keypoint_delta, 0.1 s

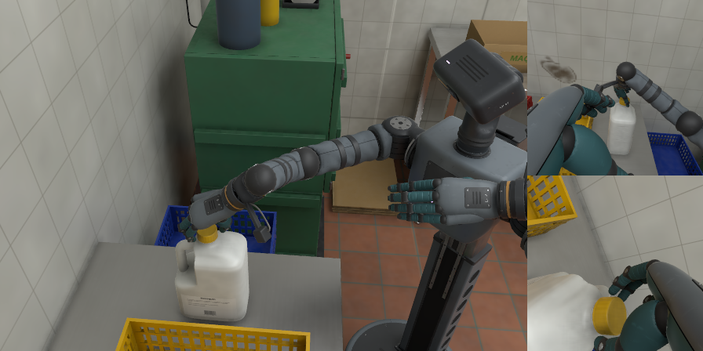R -131 805 752, -12 91 39, -96 -1 -27, 54, tips 15 12 125, 24 81 125, 6 81 126, -10 40 66, -21 39 59. L 281 601 655, -35 66 66, 94 26 24, 96, tips 15 12 123, 21 -106 124, 4 -106 125, -13 -107 122, -28 -104 102. Camera 1073, 0 65 76, 100 1 0

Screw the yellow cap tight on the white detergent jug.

R514500508470499510480501465t500500500i500500500m500500500r500500500l500500500 L500500501500500499500500499
